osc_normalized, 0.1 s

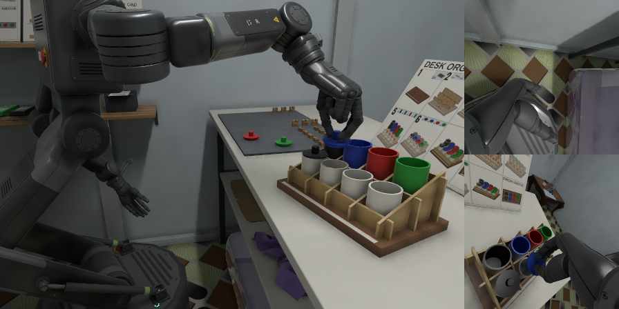R 314 -649 916, 1 -2 -100, 31 -95 3, 8, tips 15 35 124, 23 58 125, 6 58 125, -10 43 56, -22 42 51. L 218 192 410, 46 -74 -48, -18 -61 77, 96, tips 15 12 123, 21 -106 124, 4 -106 125, -13 -107 122, -28 -104 102. Base. Camera -211 -1010 1091, 56 75 -34, 80 -60 -1

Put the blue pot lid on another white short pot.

[-0.001, -0.001, -0.002, 0.000, 0.000, 0.000, 1.00, 0.000, 0.000, 0.000, 0.000, 0.000, 0.000, 0.000, 0.000, 0.000, 0.000, 0.000, 0.000, 0.000, 0.000, 0.000, 0.000, 0.000, 0.000, 0.000, 0.000, 0.000, -1.00, 0.000, 0.000, 0.000, 0.000, 0.000, 0.000, 0.000, 0.000, 0.000, 0.000, 0.000, 0.000, 0.000, 0.000, 0.000, 0.000, 0.000, 0.000]
